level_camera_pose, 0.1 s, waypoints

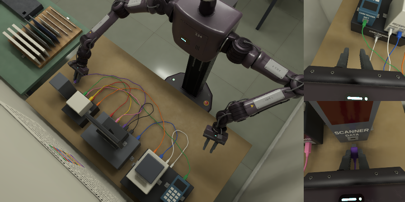R -519 1439 703, -41 77 -49, -76 0 65, 17. L 270 1252 214, -28 76 -59, -90 0 43, 27. Base. Camera 1475, -1 93 36, 100 1 0
R370860426459577451424500565017 L568813303472576441410500543027 B500500500

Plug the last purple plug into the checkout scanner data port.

R370860426459577451424500565000
